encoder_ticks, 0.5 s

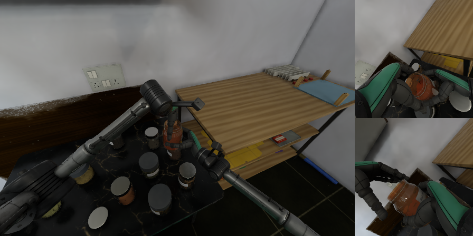R joints 19 31 -45 98 28 5 92, 507 27 907, 18 98 -1, 98 -18 1, 69, tips 17 4 124, 20 88 125, 4 88 125, -13 88 122, -29 91 109. L joints 53 21 -49 110 25 -97 47, 504 20 969, 0 0 -100, -99 13 0, 96, tips 15 11 123, 21 -103 125, 4 -105 125, -13 -105 122, -28 -103 103. Torso joints 273. Base. Head 0 36. Camera 130 0 1335, 75 0 -66, 0 -100 0
2265,2402,1531,3159,2371,2101,3097,69,17,4,124,20,88,125,4,88,125,-13,88,122,-29,91,109,2646,2286,1490,3301,2330,949,2587,96,15,11,123,21,-103,125,4,-105,125,-13,-105,122,-28,-103,103,273,0,0,2048,2047,2452

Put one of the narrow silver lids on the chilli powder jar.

2264,2402,1533,3161,2371,2099,3096,54,18,46,117,20,65,123,4,74,123,-13,83,122,-28,88,110,2670,2288,1521,3315,2356,909,2580,96,15,10,123,21,-105,124,4,-105,125,-13,-104,122,-28,-102,103,273,0,0,2048,2048,2452
